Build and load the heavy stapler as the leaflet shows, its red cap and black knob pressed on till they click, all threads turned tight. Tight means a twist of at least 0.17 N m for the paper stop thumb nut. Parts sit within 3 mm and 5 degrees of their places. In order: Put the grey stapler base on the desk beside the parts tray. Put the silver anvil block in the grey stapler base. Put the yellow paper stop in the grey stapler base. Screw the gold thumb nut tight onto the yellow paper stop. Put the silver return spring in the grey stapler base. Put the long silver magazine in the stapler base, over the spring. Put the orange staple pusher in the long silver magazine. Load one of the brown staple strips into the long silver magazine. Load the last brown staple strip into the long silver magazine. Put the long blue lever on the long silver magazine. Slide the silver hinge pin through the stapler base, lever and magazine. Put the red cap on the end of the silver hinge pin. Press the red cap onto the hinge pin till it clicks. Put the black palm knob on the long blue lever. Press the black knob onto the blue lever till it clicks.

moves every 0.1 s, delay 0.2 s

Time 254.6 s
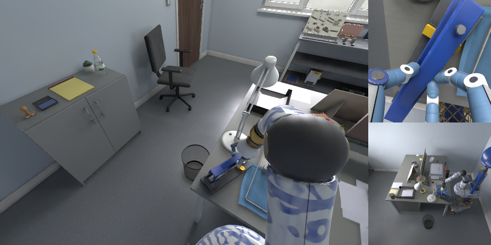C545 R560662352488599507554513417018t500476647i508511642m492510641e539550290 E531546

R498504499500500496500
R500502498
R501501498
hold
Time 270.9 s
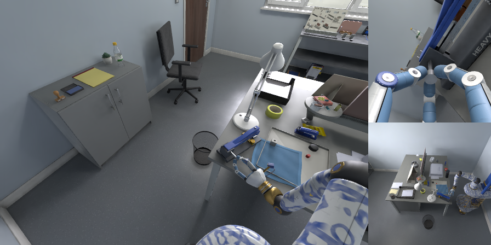C545 R568676361447498585499600501013t500487646i513508646m486508646e607597298 E531546

R492500512
R492500512
R492500513
R493500512
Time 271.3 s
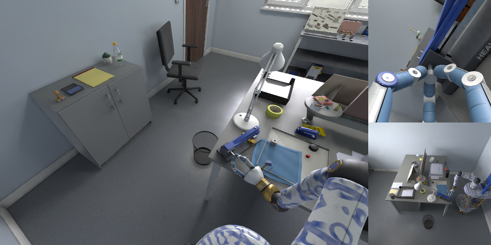C545 R565676364447498585498600501013t500487646i513508646m486507646e605597299 E531546

R496500507
Ri493496496m508497496
hold
hold
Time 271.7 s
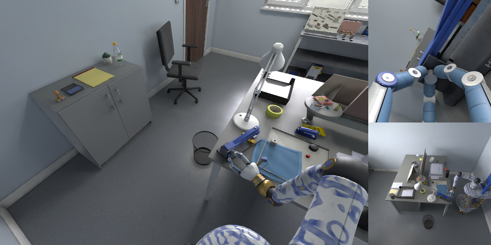C545 R563676369447498585498600501013t500487646i513508646m486507646e604597301 E531546

Rt500502499i496498498m504499498
Rt500499500i499500500m500500501
Ri501501500m499500500
Rt500498500i501501500m498501500
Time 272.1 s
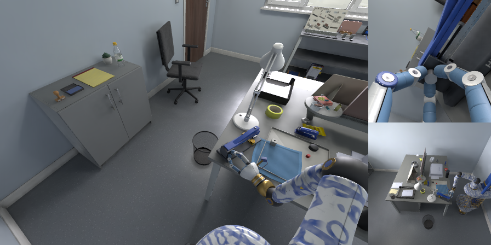C545 R562676369447498585498600501014t500487646i514508646m486508646e604597301 E531546

Rt500498500i502501500
Rt500497500i502501500m497501500
Rt500497500i502501500m498501500
Rt500497500
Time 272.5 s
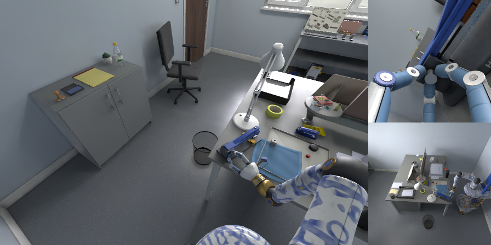C545 R562676369447498585498600501019t500484646i516510647m484509646e604597301 E531546

Rt500497500
hold
R502499496
R506499489
R510499489
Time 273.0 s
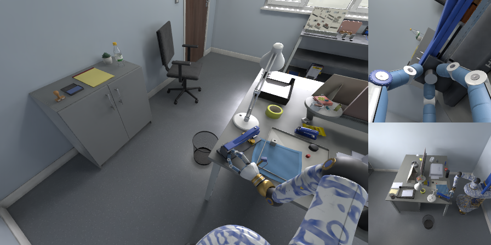C545 R562676369447498585498600501024t500480646i517510647m483509646e604597301 E531546

R511497497
R509495503
R508494505
R505496506
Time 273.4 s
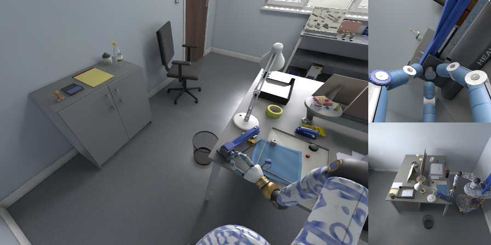C545 R567675366447498585499600501024t500480646i517510647m483509646e605596299 E531546

R501498506
R498499505
R497500505
R497500504
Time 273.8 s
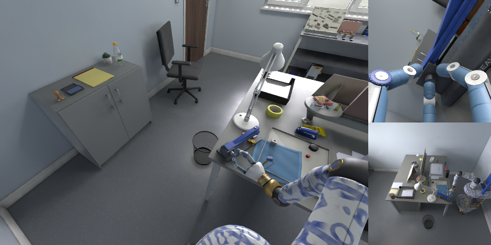C545 R568674368447498585498600501024t500480646i517510647m483509646e605595299 E531546

Rm500501501
hold
R499499502500500500500m499502502
hold
R503498496t500495500i504502500m494505502
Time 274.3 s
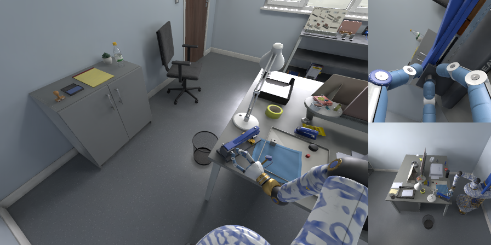C545 R567674369446498584499600501023t500480646i517510647m483509645e605595300 E531546

R509496486m493505502
R514486478t500496500m495503500
R515471477m499500499
R520465479497500493500
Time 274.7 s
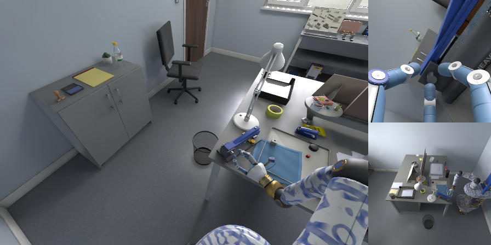C545 R570672365447499585499600501032t500476646i520512647m478513648e606594298 E531546

R530468480493499483500e480441478
R538476481489497475500
R541486484487495470500
R543493485486493469500
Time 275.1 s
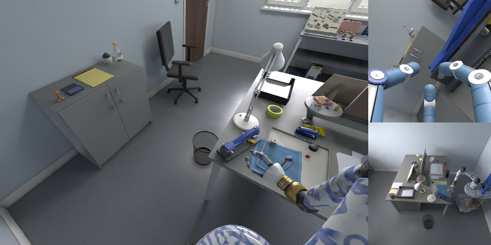C545 R581659356447514584516599494033t500475646i521512647m478513646e603575289 E531546

R544496485485491469500
R544497485484490469500
R543498486484488470500
R544498486483486472500
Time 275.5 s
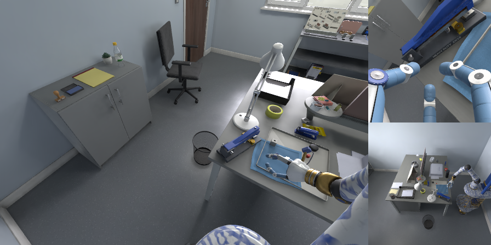C545 R599658349454553571559578480033t500475646i521512647m478513646e591558281 E531546

R543498486482485473500
R543498487481483474500
R543498487480482476500
R543498487479481478500
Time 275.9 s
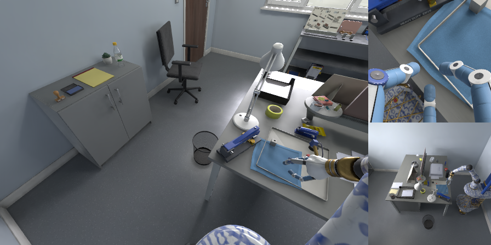C545 R621658342472586543591538483033t500475646i521512647m478513646e583553283 E531546

R540498488479481480500
R534499490481483483500
R528500491483486487500e495516523
R520500494488490491500
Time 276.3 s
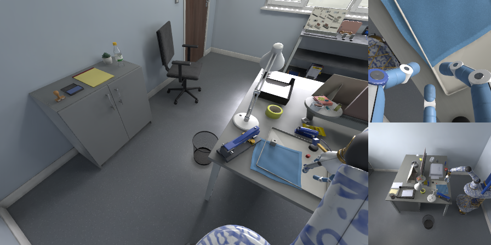C545 R638658336492599511600507503033t500475646i521512647m478513646e581558291 E531546

hold
R502501499498499498500
hold
hold
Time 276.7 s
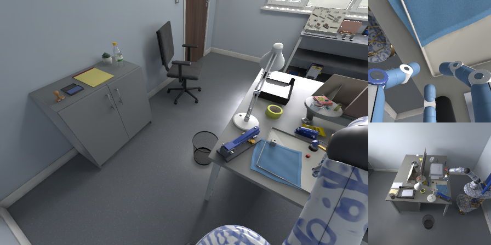C545 R643658334500600501599500511033t500475646i521512647m478513646e580562295 E531546

hold
hold
B504500500
B511500500
B518500500
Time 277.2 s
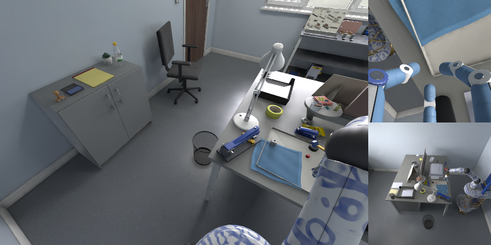C545 R643658334500600500599500511033t500475646i521512647m478513646e579562295 E531546

B524500500
B530500500
B535500500
B539500500
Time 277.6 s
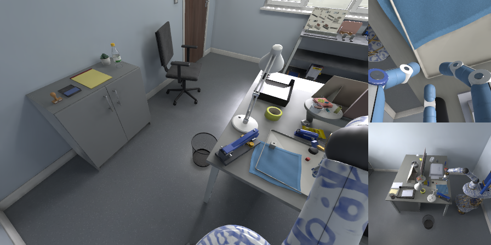C545 R643658334500600500599500511033t500475646i521512647m478513646e580562295 E531546

B541500500
B542500500
B541500500
R500499500 B540500500
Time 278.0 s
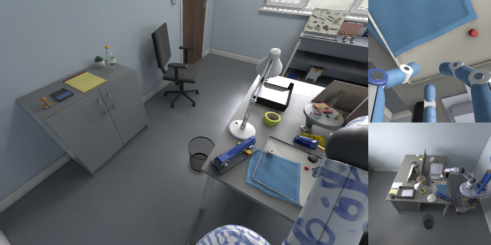C545 R643658334500600500599500511033t500475646i521512647m478513646e580562295 E531546

B537500500
B532500500
B526500500
B519500500
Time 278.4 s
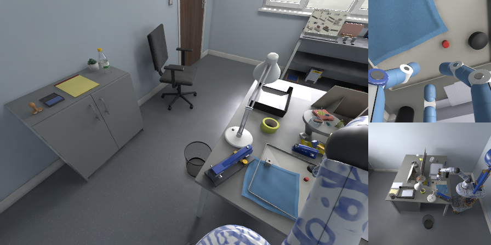C545 R643658334500600500599500511033t500475646i521512647m478513646e579562295 E531546

B513500500
hold
hold
hold
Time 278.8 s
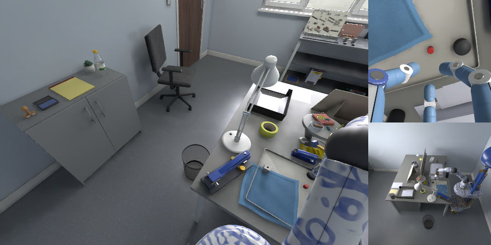C545 R643658334500600500599500511033t500475646i521512647m478513646e579562295 E531546

hold
hold
R499508501488500492500t500501500i498499500m501499500
R499517502476500484500t500505499i494496498m506497498
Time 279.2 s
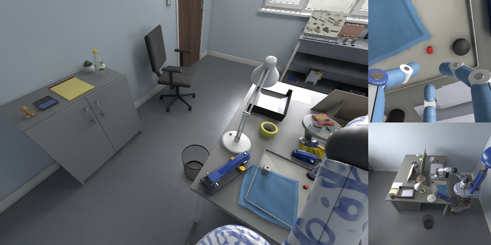C545 R643658334500600500599500511033t500475646i521512647m478513646e579562295 E531546

R499520504471500480500t500501500i498499500m501499500
R500520503471500478500t500504499i495497498m505497498
R499519503471500478500t500499501i503501501m499501501
R498519503473499480500
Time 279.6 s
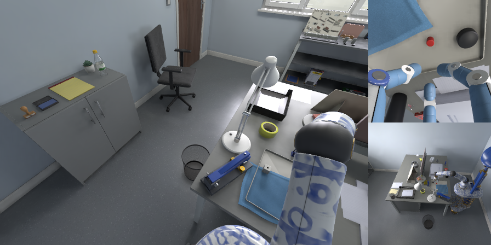C545 R644664333518595473598485513026t500478646i517510646m481511646e571572307 E531546

R499512502483499487500
Rt500499500
R501500499499500499500
hold
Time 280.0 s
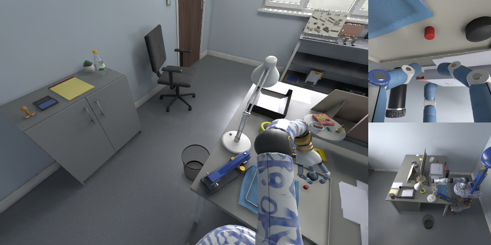C545 R644671333541572444591465523029t500478647i519511647m481511646e561593320 E531546

R500500500
R500502500
R499512500
R499522500
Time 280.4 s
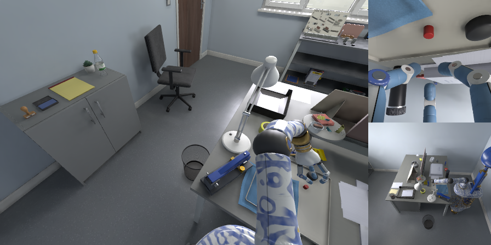C545 R644671333542571443591465523029t500477647i520511647m481512646e561593320 E531546

R499527501
R499526501
R499521500
R499514500
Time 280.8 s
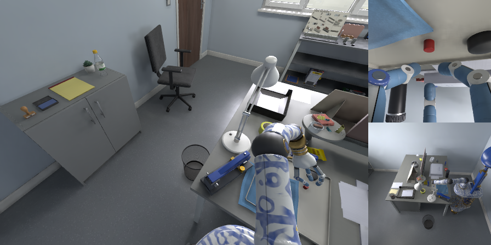C545 R643679334542571443591465523030t500477647i520511647m481512646e562598322 E531546

R500507500
R500503500
hold
hold
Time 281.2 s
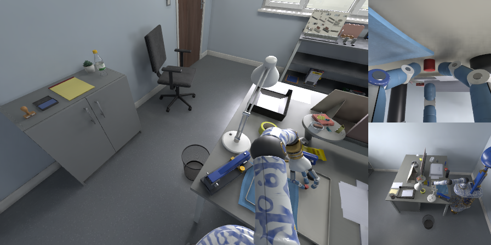C545 R643686334542571443591465523030t500477647i520511647m481512646e563603322 E531546

R502502496
R504504493t500503500i497499500m502499500
R503503494t500505500i495498500m504497500
Rt500505500
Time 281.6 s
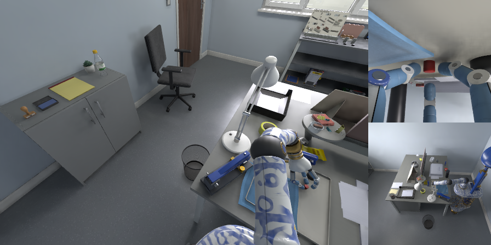C545 R644687333542571443591465523030t500477647i520511647m481512646e563603322 E531546

Rt500503499i496498498m503498499
Rt500506497i492495496m508496496
R500500500t500509496i489493494m511494494
Rm509495496
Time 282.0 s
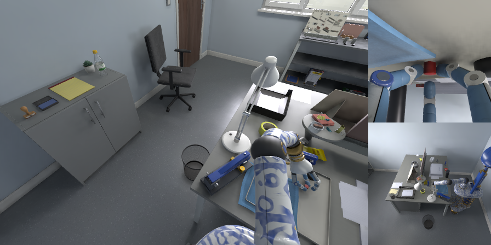C545 R644687332542571443591465523021t500482647i516510647m484509646e563603322 E531546

Ri493493496
Ri495492497
Ri495491497m501499500
Rt500503499i499493499m497501502
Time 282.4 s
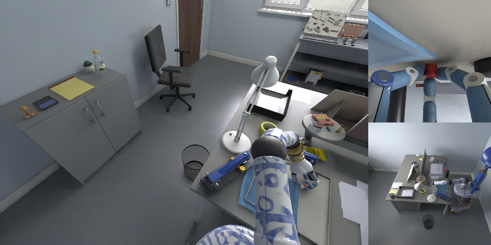C545 R644688332542571443591465523010t500484645i512510645m493504642e563603322 E531546

R500499500t500502499i500493499m497502502
R500492500i500494499m496502502
R500485500t500502499i500496499m496502501
R500478500
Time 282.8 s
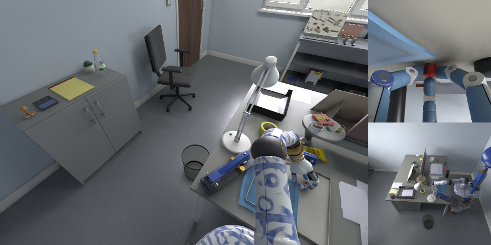C545 R644687332542571443591465523013t500483646i513509646m492505643e563603322 E531546

R500475500
R500483499t500504499i496495498m501499500
Rt500506498i494494497m504498499
Ri494494496m504498498
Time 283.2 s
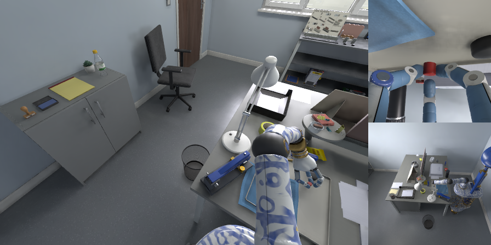C545 R644679332542571444591465523016t500482646i515508646m488507644e562597321 E531546

R500500500t500507498i494494497
R500497500t500504498i497495498m499500500
R500486500t500503499i498496499m498502502
R499473500i499496499m497502502
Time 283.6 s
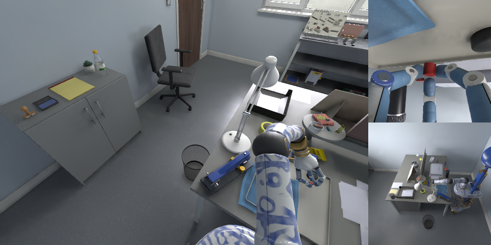C545 R644678332542571443591465523013t500483646i514508646m492505643e562596321 E531546

R496462500499498502500t500502499i499497499m497502502e492480495
R492458501498496504500e490476493
R484467502496493507500t500502499i499498499m498501501
R478478503495489511500m498501501
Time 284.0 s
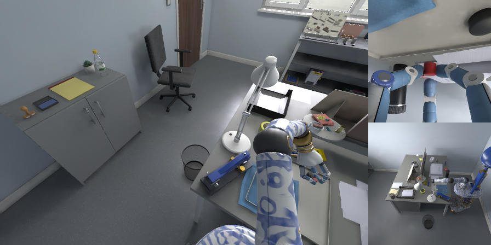C545 R644667332542571444591466524015t500483647i515509646m489506645e560590319 E531546

R475487504494487512500t500501500
R475492504495487512500
R475496504495487512500t500502499
R475498503495486512500t500502499
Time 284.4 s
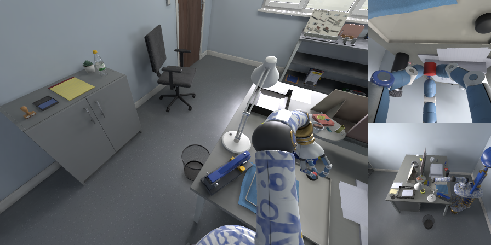C545 R635656333541573445589481540017t500482646i515509646m487508646e555579315 E531546

R475499503495486512500i499499500
R475500504495486512500
R474500504495486512500t500502499i498498499
R475500504495486512500
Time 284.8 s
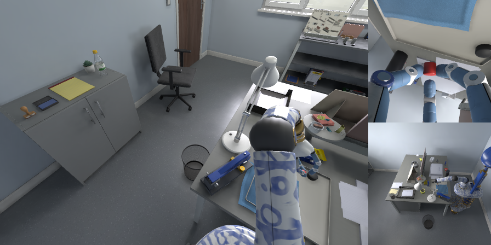C545 R624655334539576448580499559018t500482647i515509646m487508646e550573312 E531546

R475499504495486512500
R475500503496486511500
R475499504496486511500t500502499i497497499m501499499
R475499503495486511500t500503499
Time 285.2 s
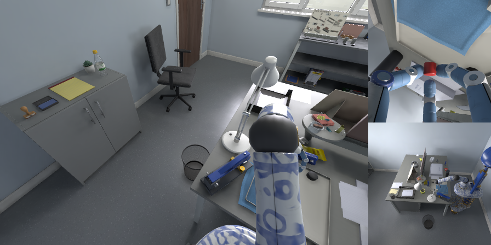C545 R613655336537579451564517575018t500482646i515509647m487508646e547568308 E531546

R475500504496485511500
R475500504496485511500i497497498m501499499
R475500504496485511500
R475500504496485511500
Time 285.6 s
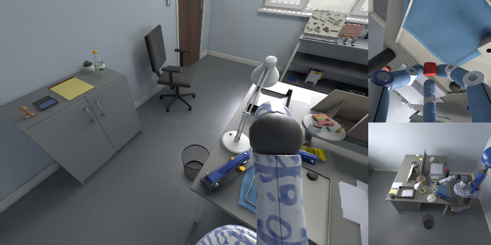C545 R600655338535582454538532587017t500483646i515509647m488507645e545562304 E531546

R475499503496485510500i498497499
R476499504497485510500t500504499i497496499m501500500
R476499504497485510500t500504498i497496498m502499500
R475500503496484510500
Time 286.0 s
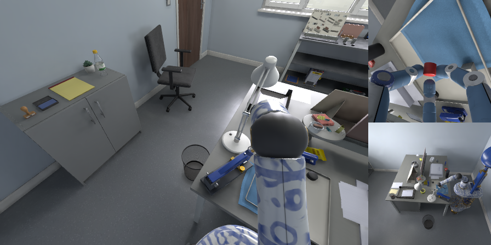C545 R590655339533584456515541590016t500483646i514509646m488506644e544560302 E531546

R475500504496484510500i497496498m500500501
R475500504497484510500t500502499i499497499m498501501
R475499504497484510500
R475499504497484510500t500501500m498501501
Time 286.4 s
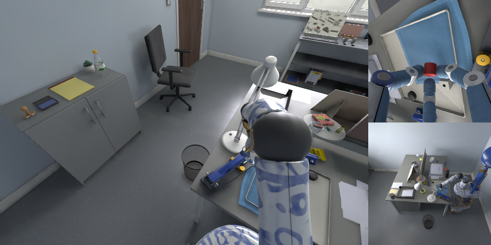C545 R579654341531586459487546588014t500483646i514509646m490506645e542558299 E531546

R475500504497484509500
R475500503497484509500t500502499
R475499503497484509500
R476499504498484509500t500502499
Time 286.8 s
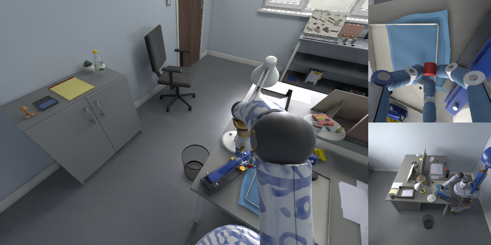C545 R568654342528588463460546579017t500482647i515509646m487507646e541556297 E531546

R475500504498484509500i499498500m499501500
R475500504498483508500
R475499504498483508500i498497499m500500499e493499498
R475499504498483508500
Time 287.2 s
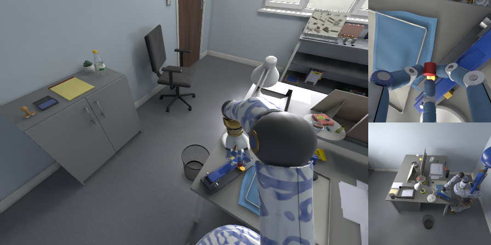C545 R555654344525591466433541562018t500483646i515509647m487507646e540555295 E531546

R475500504498483508500
R475500504498483508500t500503499i496496498m502499499
R475500504498483508500t500505498i494496497m503498499
R475500504498483508500i494495497m504498499
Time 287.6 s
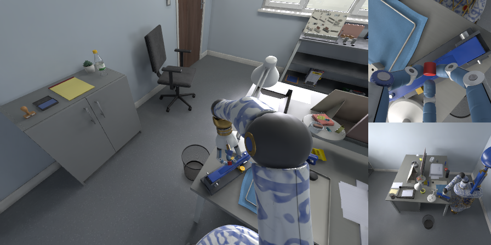C545 R544654345523592470415534540017t500483646i515509647m487507645e538554295 E531546

R475501503498483507500m502499499
R476501503499484507500t500503499i497495498
R485501502500490505500i498496499m498501501
Rt500502499i499496499
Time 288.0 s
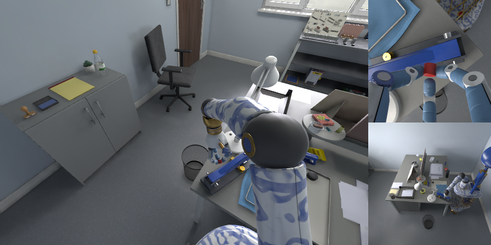C545 R533654347521594473405526516013t500483646i514509646m491506644e537555295 E531546

Ri500497499m497502501
Rt500501499m497501501
R499500500499499500500t500501500m498501501
R490503502499492502500t500503499i497497498m501500500
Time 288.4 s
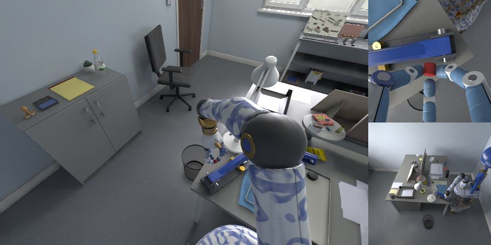C545 R531655347519595474403523510016t500483646i515509647m489506645e537555295 E531546

R480508504499486505500t500506498i493495497m505497498
R479517503499486505500t500507497i492495496m506497497
R485526502500489504500t500506498i494495497m504498498
R492529501500494502500t500504498i497495498m499500500
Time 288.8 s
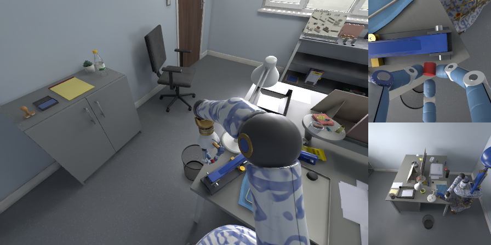C545 R526656348519595475402519499016t500483646i514509646m488507645e536556296 E531546

R497525500500498501500t500503499i499495499m497502501
R500515500t500502499i500495499m496502502
Ri500496500
Rt500501500i500497500m497501502
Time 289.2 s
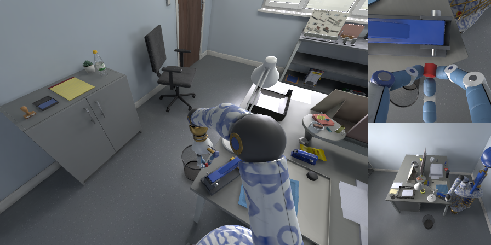C545 R522668348518595476402516489013t500483646i513509646m491505644e534561301 E531546

Rm498501501
R499501499i499498499
R498507497499498499500
R497513495498496498500m499501500
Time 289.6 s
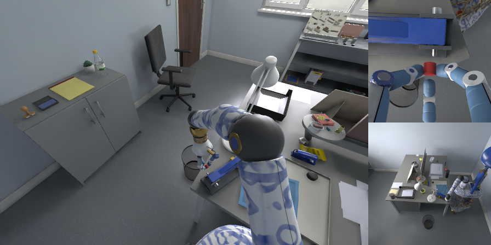C545 R522669348518595476402516489017t500482647i515509647m487507646e534561301 E531546

R497513495498497498500
R499510496499498498500
R500505498i499499499
R500502500
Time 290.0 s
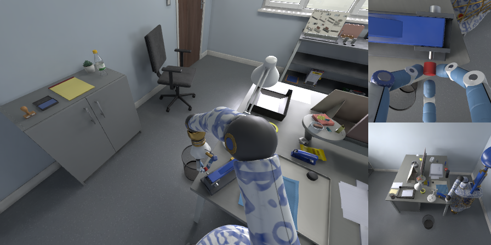C545 R521673347521594475403518485018t500482647i516509647m486508646e532564303 E531546

hold
Rt500501499
hold
R500500499500499500500t500502499i498498499
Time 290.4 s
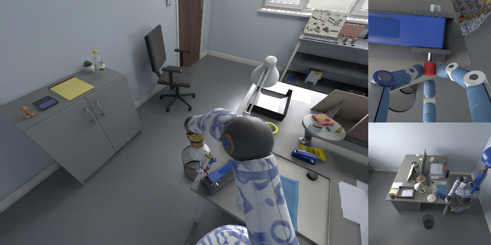C545 R521675346522594475403519484018t500482647i516509646m486508646e531565303 E531546

R501500497500498500500t500504498i495497498m503498499
R502500496t500507497i492495496m506496497
R502500496i492494496m507496497
R502501498i494494497m504498498
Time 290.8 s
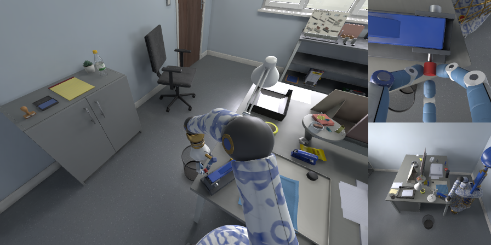C545 R521675346522594475403519483018t500483646i515509646m486508646e531564303 E531546

Rt500504499i496494498m501500500
R500502500t500503499i498494499m498501501
R500503500t500502499i499495499m497502501
R500503500499500499500t500502499i500496499m496502502
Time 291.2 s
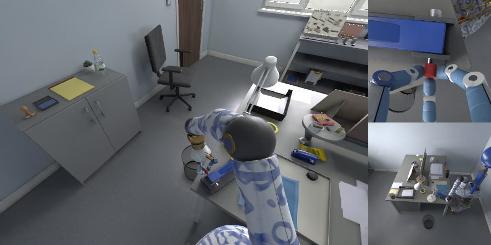C545 R522675345523594475403519482012t500484646i513510646m492505643e532564303 E531546

R500502500498500498500t500502499
R500502500494500496500t500502499i499497499m497502501
R500503501491500494500i499498500m498501501
R500502501494500496500t500501500
